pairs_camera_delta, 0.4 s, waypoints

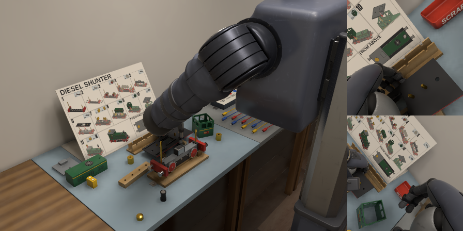R 182 -149 1354, 0 88 47, -93 -18 32, 32, tips 15 24 124, 23 70 125, 6 70 125, -10 40 66, -21 39 60. L -4 88 1377, 0 88 48, 72 33 -60, 72, tips 16 -5 125, 20 -92 125, 3 -92 125, -13 -91 121, -28 -88 109. Base. Camera 774, 0 -88 -48

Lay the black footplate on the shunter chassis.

R: position x=+0 y=+0 z=-1 thumb thumb_x=+0 thumb_y=+0 thumb_z=+0 index index_x=+0 index_y=+0 index_z=+0 middle middle_x=+0 middle_y=+0 middle_z=+0 ring ring_x=+0 ring_y=+0 ring_z=+0 little little_x=+0 little_y=+0 little_z=+0 | L: position x=+15 y=-50 z=-67 rotation rx=-0.9 ry=-0.2 rz=+0.4 grip=-15 thumb thumb_x=-1 thumb_y=-31 thumb_z=-4 index index_x=+0 index_y=+17 index_z=+0 middle middle_x=+0 middle_y=+10 middle_z=+0 ring ring_x=+1 ring_y=+5 ring_z=+0 little little_x=+0 little_y=-1 little_z=+0 | base forward=+0 left=+0 turn_left=+0.0
